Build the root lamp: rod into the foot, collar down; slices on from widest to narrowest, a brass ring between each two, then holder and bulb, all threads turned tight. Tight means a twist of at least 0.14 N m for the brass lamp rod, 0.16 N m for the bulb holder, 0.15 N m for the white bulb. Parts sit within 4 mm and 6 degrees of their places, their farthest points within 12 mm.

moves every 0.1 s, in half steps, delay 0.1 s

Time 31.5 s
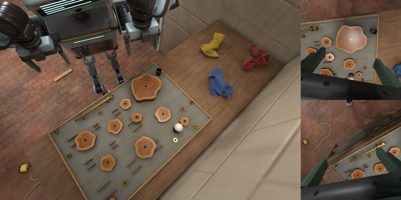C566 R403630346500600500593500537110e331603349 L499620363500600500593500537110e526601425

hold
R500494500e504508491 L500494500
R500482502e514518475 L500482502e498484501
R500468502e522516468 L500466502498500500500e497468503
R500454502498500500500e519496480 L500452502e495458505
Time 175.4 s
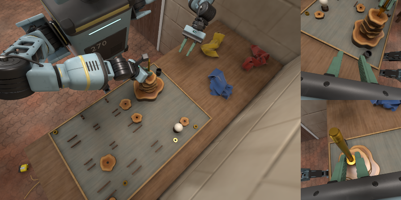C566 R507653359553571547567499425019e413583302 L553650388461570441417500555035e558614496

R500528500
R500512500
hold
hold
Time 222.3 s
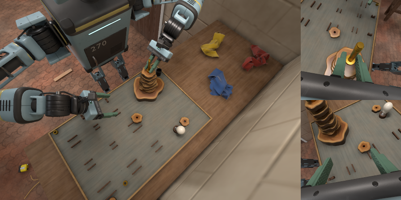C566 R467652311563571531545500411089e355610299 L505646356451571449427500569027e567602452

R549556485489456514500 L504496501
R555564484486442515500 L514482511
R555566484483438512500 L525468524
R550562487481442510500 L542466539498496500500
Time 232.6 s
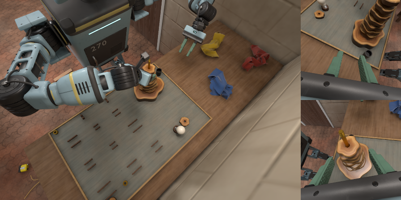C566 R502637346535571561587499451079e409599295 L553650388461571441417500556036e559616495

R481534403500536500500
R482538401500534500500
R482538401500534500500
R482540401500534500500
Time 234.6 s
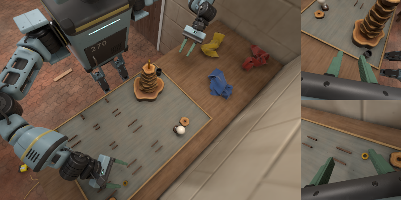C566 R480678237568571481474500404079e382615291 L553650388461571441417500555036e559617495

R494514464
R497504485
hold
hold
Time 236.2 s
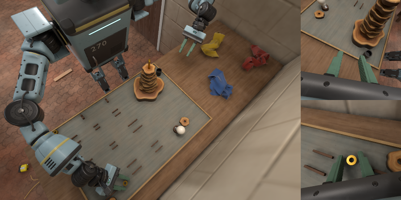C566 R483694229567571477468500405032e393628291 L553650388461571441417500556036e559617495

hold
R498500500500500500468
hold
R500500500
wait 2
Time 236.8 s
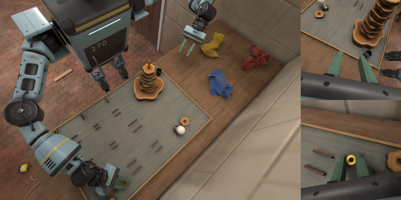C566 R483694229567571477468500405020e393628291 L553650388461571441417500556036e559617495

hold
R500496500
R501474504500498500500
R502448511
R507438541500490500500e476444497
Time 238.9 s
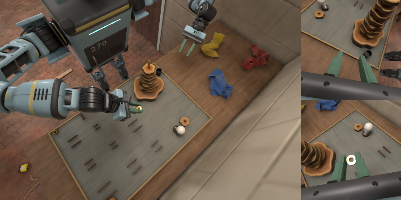C566 R498642308568571517525500403020e384590296 L553650388461571441417500556036e559617495

R519446597500480498500e529464515
R519448597500478498500
R519446597500478500500
R518452599502480500500
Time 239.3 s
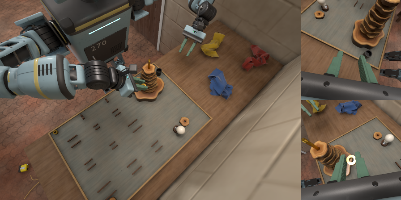C566 R502630329565570528540499408020e391582299 L553650388461571441417500556036e559616495

R519452597500482500500
R516468590500488500500
R514488579500494500500
R510508554
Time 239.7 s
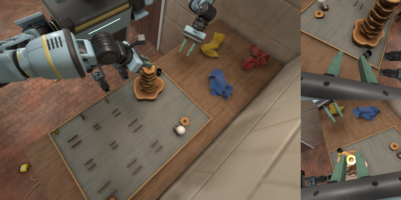C566 R506621350560571536551500414020e400576304 L554650388461571441417500556036e559616495

R504518526e514488511
R500516508e505496505
R500506502e501498502
hold
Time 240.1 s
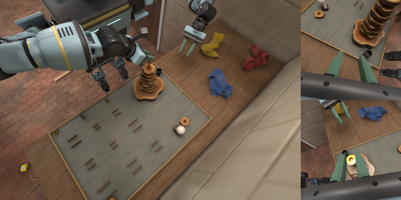C566 R507623358560571537552500415020e404572307 L554650388461571441417500556036e559617495

hold
hold
hold
R500502498
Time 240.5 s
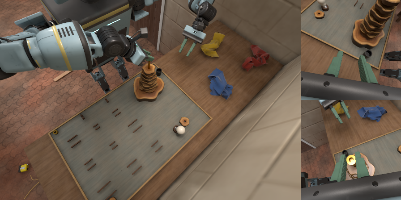C566 R507624358560571537552500415020e404572307 L554650388461571441417500555036e559617495

R500506498
R500510500
R500510500
R500510500
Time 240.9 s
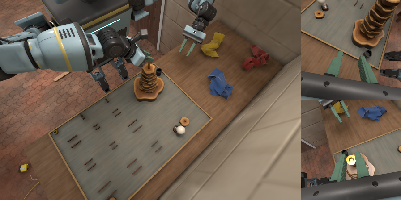C566 R507625358560571537552500415020e405573307 L553650388461571441417500556036e559617495

hold
R500502500
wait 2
R500502502
R500506502
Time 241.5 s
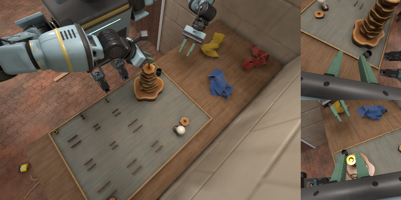C566 R507626358560571537552500415020e405573307 L553650388461571441417500556036e559617495

R500512500
R500516500
hold
R500504500
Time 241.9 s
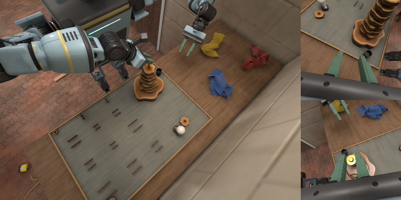C566 R507629358560571537552500415020e405573306 L553650388461571441417500556036e559617495

hold
hold
R500516500
R500532500
R500542500
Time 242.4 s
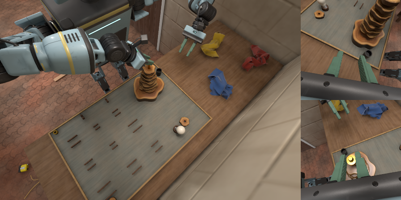C566 R507631358560571537552500415020e406573306 L553650388461571441417500556036e559616495

R500544500
R500534500
R500522500
R500512500
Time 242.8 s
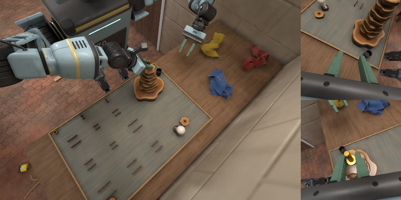C566 R507639358560571537552500415020e408575306 L554650388461571441417500556036e559617495

hold
hold
R500504500500500500516 L501510478500500500540
L503518451500498500540
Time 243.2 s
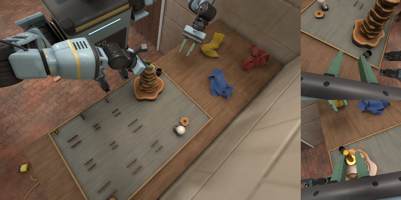C566 R507640358560571537552500415021e409575306 L554650388461571441417500555036e559616495

L506526432500494500540
R499496498 L508530420500490500540e527486430
R484480490 L508534412500490500527
R466466478 L507532407500488500500
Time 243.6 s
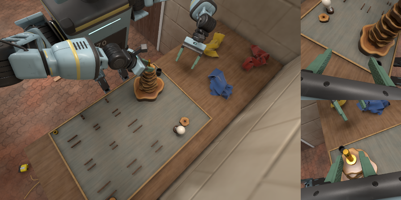C566 R507640358560571537552500415036e409575306 L555656372464571439414500551091e564615483

R450470460502502500500 L505538407500486500500
R439482443e411522475 L508534405500486500500
R434506429500504500500e409534477 L508534405500488500500e510498412
R436526423 L507536407498488500500e504498411
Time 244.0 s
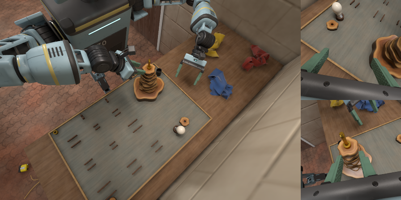C566 R495635348561570536551500414036e394578302 L557664351469571437410499543097e568614464

R436534421500504502500 L510534406499486498500
R436536421500506502500 L510536406500486498500
R436536421 L507534407500488500500
R436534421500504500500 L509534410500488500500
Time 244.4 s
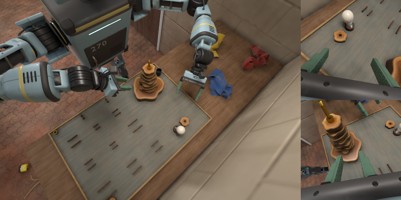C566 R481642331562571534548500412036e374590297 L558672330476571434406500535097e568615444

R442532425500504500500e428546508 L510532414500488500500
R446530432500504502500 L508528424498488500500
R457524447 L506522440498492500500
R470518462500502500500 L506516458500496498500
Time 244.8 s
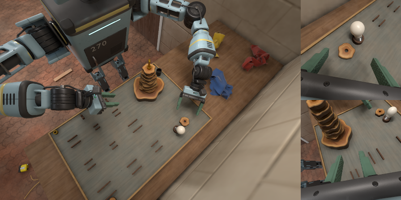C566 R468649315563571532545500411036e358601299 L560679313481571432404500527097e563620425

R484510480 L503510478
L502502492500498500500
hold
hold
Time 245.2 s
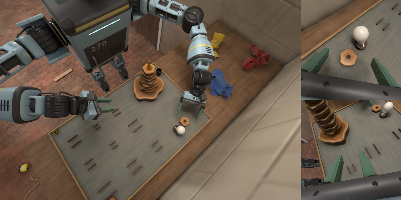C566 R465650311563570532545500411036e353605300 L560680308482571432403500526097e561622419

hold
hold
L495514485500500500469
L492528472
L492544473
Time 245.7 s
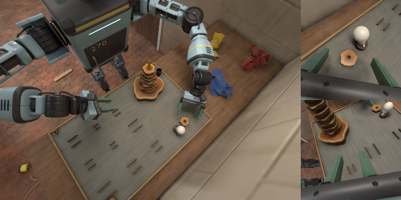C566 R465650311563571532545500411036e354605300 L560681307482571432403501526093e560623418

L498550483
L499546494
L500530500498500500500
L500514500
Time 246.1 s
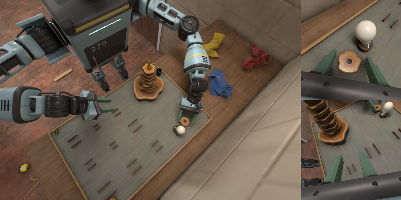C566 R465650311563571532545500411036e354605300 L559691303482571432403500526066e556630413

L500506500
hold
R500500500
L500500500500500500460
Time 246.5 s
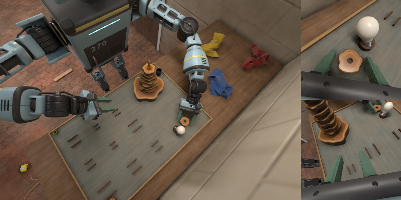C566 R465650311563571532545500411036e354605300 L559693303482571432403501526066e556632413

L500500500500500500460
L500500500500500500460
L500500500500500500490
L500500500500500500490
L500500500500500500490
L500496500
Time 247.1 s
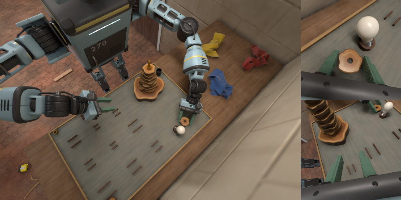C566 R465650311563571532545500411036e354605300 L559693303482571432403501526055e556632413

L500474502
L497448505500502500500
L481430518500506500500
L463424535502512500500
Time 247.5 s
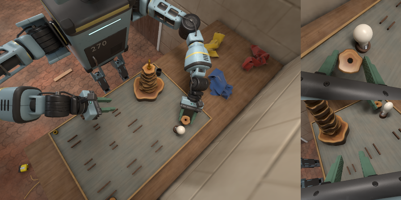C566 R465650311563571532545500411036e354605300 L558686304481571432404501527055e557628414

L455422545500516500500e523440544
L449422550500518500500
L447422551500518500500
L447422551501518502500
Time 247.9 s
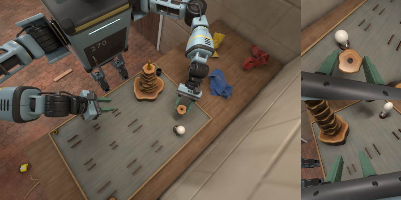C566 R465650311563571532545500411036e354605300 L548668314474571434407501538055e562615424

L447420551501518502500
L447422551500518500500
L445422551500518500500
L447420549501516502500
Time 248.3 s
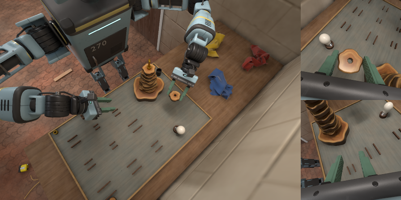C566 R465650311563571532545500411036e354605300 L536651325466571438413501549055e565606434

L447420549500516502500e499462533
L447422551500518500500
L447420551500518500500
L447422551500518500500
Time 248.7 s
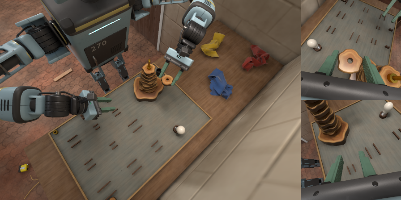C566 R465650311563571532545500411036e354605300 L525634337458571443420500560055e565598442

L442432554500516500500
L439446558501514502500
L442470556501510502500e497480530
L449492550500504500500
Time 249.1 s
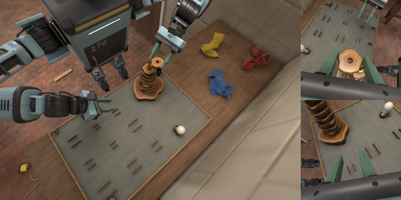C566 R465650311563571532545500411036e354605300 L512620349452571449427500568055e564593448

L465510535
L481520518
L493516504
L498506500
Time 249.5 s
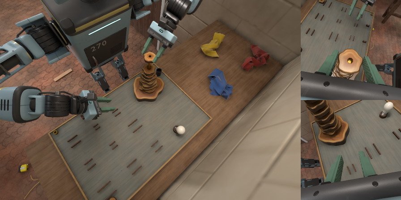C566 R465650311563571532545500411036e354605300 L505623356451571449428500569055e564592453

L500502500
hold
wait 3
L500502498
L500508500
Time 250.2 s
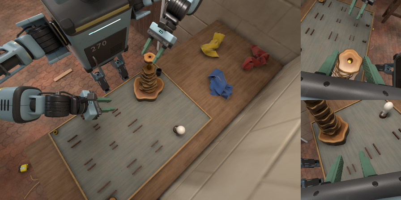C566 R465650311563571532545500411036e354605300 L505623356451571449428500569055e564592453

L500512500
L500510500
L500506500
hold
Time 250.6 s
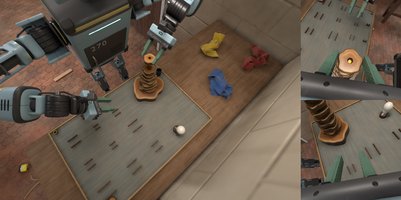C566 R465650311563571532545500411036e354605300 L505625355451571449428500569055e564593453

hold
hold
L500502500
L500504500
L500512500
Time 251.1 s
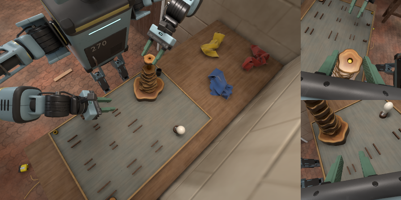C566 R465650311563571532545500411036e354605300 L505626355451571449428500569055e564593453

L498516500
hold
L500504500
hold
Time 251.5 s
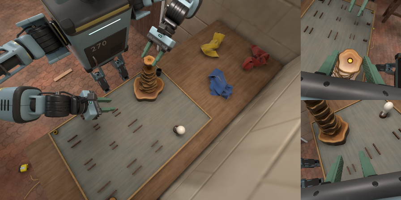C566 R465650311563571532545500411036e354605300 L505628355451571449428500569055e565594453

hold
L500512500
L500526500
L500532500
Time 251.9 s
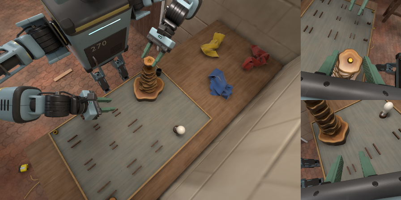C566 R465650311563571532545500411036e354605300 L505630355451571449428500569055e565594452

L502532500
L500526500
L500518500
L500508500
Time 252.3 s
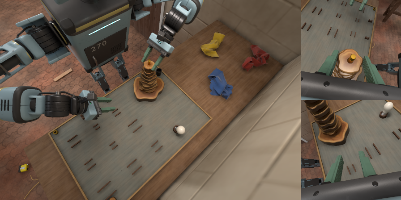C566 R465650311563571532545500411036e354605300 L505636355451571449428500569055e566597452

hold
L500500500
Le499492504
hold
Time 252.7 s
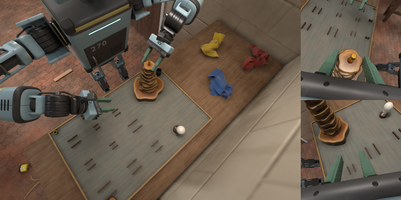C566 R465650311563571532545500411036e354605300 L505637355451571449428500569055e566598452

hold
hold
R479508493500500500514 L500500500500500500515
R456518488500496500500
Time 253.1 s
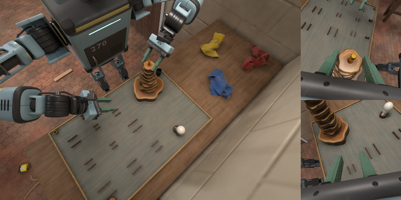C566 R465650311563571532545500411036e354605300 L505637355451571449428500569056e566597452

R434524483500478502500
R421530479500456502500 L501496502
R413532476500446500500 L513482513
R407534476500440500500e491510504 L527468527
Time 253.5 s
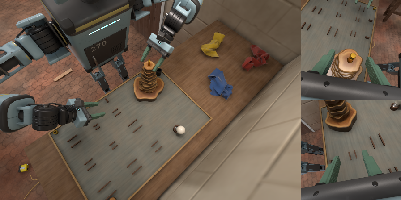C566 R449656307554571545563500423050e346611303 L505636356451571449428500569070e566597453

R405534476498438501500 L544470541500496500500
R405536476498438501500 L560482549500492500500
R403538475500438502500 L572510552502492500500
R402536473498438501500 L579532549502492500500
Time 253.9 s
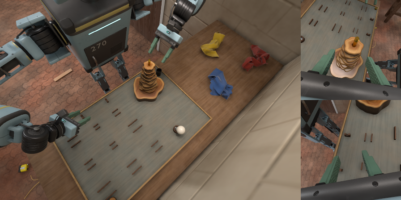C566 R428664302529571564591499459050e345614304 L516631365453570447425500566070e566599465

R400538471498436501500 L581540548500492500500
R400536471498436501500e514498491 L581542550500492500500
R400536472498436501500 L580542552500490500500e482532570
R402536471498438501500 L581542550500490498500e479526563
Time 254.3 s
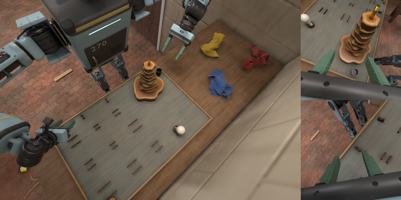C566 R406672296498572569600499505050e347615302 L534640376456570444421499561070e564609481

R410534473498442501500 L574538546500492498500
R420530475498448501500 L567536540502492500500
R435524479498464501500 L554528533
R454518485498480501500 L540520524
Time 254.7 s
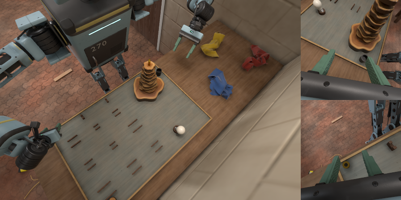C566 R388679290471573562590499544050e346616303 L550648386460570441417499556070e560615493

R475510492500490502500 L520510513500498498500
hold
R500500498
L500500498
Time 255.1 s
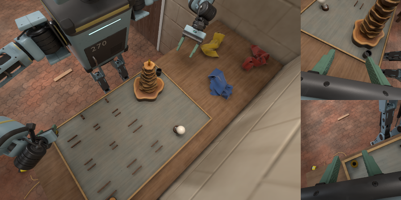C566 R383680289466573560587500549050e345617303 L554650388461571441417500555070e559616496

R500502500500500500478
R500518500500498500500
R500536498500494500500
R502546499498492500500
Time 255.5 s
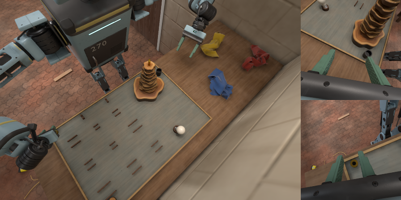C566 R383683289466573559586500550028e345617303 L554650388461571441417500555070e559616495

R500546500498494500500
R500538500
R500528500
R500514500
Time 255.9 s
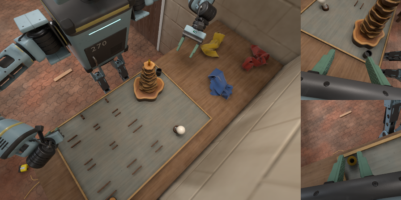C566 R383692289463573558585500553028e349619301 L554650388461571441417500555070e559616495

hold
hold
R500500500500500500472
hold
hold
